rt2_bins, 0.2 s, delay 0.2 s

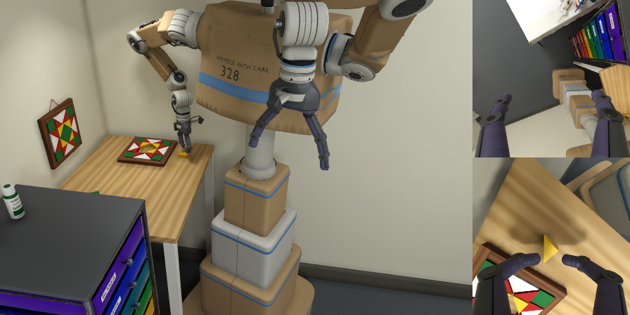R -68 -383 37, 0 0 -100, 55 84 0, 30, tips 0 -24 130, 0 23 131. L 409 257 480, 0 0 -100, 0 -100 0, 126, tips 0 75 146, 0 -74 147. Base. Camera 983 475 840, -74 -42 -53, -51 86 3

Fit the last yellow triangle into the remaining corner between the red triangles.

0 128 128 121 128 128 128 193 128 128 128 128 128 128 128 128 128 128 128 128 0 128 128 128 128 128 128 128 128 128
